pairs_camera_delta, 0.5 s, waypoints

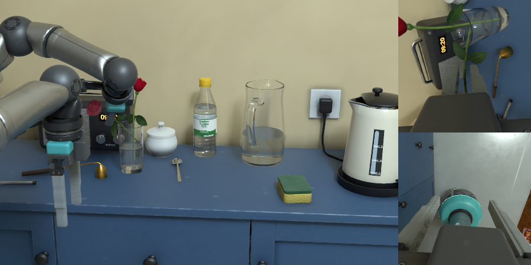R -233 136 1114, 0 94 33, -8 33 -94, 80. L -218 -39 1504, -24 37 90, 8 93 -36, 18. Camera 620, 0 -95 -33

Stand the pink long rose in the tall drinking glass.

R: position x=+0 y=+0 z=+0 | L: position x=-1 y=+1 z=+1 rotation rx=+0.4 ry=+0.1 rz=-0.2 grip=-3
